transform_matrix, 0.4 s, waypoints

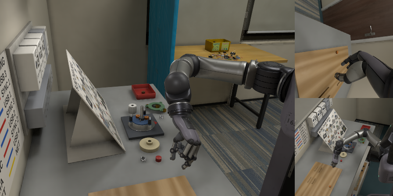R 512 -101 126, 44 3 -90, -8 100 -1, 16, tips 12 20 104, 13 59 105, 6 36 62, -8 34 55. Base. Camera 872 263 546, -51 -74 -43, -83 56 4
matrix: -0.894 -0.078 0.442 0.512 -0.074 0.997 0.027 -0.101 -0.443 -0.008 -0.897 0.126; gripper: 0.016; thumb: 0.012 0.020 0.104; index: 0.013 0.059 0.105; middle: 0.006 0.036 0.062; ring: -0.008 0.034 0.055
base: 0.000 0.000 0.000

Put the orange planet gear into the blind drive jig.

matrix: -0.787 -0.480 0.388 0.531 -0.434 0.877 0.205 0.016 -0.439 -0.007 -0.898 0.117; gripper: 0.015; thumb: 0.012 0.019 0.104; middle: 0.006 0.036 0.063
